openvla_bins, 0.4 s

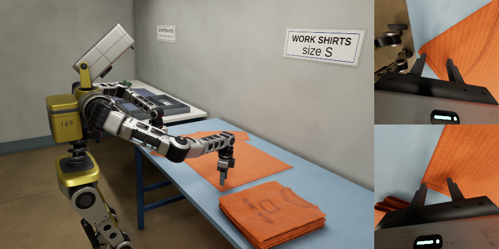R 172 262 1293, -2 94 34, 33 -32 89, 50. L -176 131 1628, -2 94 34, 95 -9 30, 50. Base. Camera 724, 2 -94 -34

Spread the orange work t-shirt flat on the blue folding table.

128 139 131 126 130 128 117 128 140 131 128 126 128 117 128 128 128
